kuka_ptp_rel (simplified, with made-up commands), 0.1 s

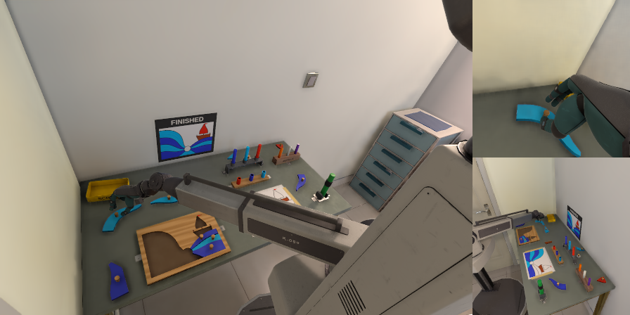R joints -52 78 220 40 -34 -25, 473 714 58, -20 37 -91, 52 82 22, 30, tips 15 25 121, 24 70 123, 6 70 123, -9 31 78, -18 32 70. Torso joints 640. Base. Camera -164 465 851, 75 -22 -62, -18 -97 14

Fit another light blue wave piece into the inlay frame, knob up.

PTP_REL {A1 -0.04, A2 -0.37, A3 4.3, A4 0.33, A5 0.31, A6 -0.39}
GRIP(20.0)
SET_thumb({thumb_x 0.0, thumb_y 1.0, thumb_z 0.0})
SET_index({index_x 0.0, index_y -1.1, index_z -0.5})
